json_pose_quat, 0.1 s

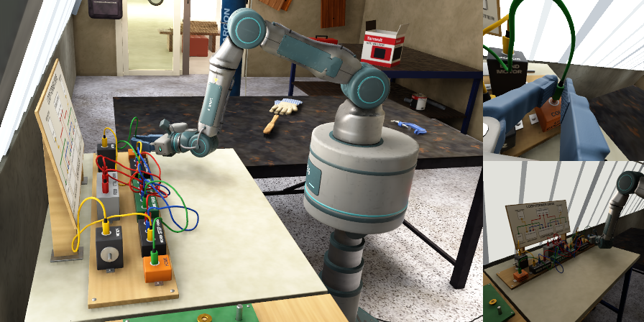R 737 -139 78, 87 -48 -15, -48 -88 4, 12. Base. Camera 630 1396 655, -15 -91 -38, -99 13 7
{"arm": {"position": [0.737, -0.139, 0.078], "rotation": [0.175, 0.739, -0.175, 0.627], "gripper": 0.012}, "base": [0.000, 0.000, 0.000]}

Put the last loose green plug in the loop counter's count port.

{"arm": {"position": [0.737, -0.139, 0.075], "rotation": [0.175, 0.740, -0.175, 0.626], "gripper": 0.000}}
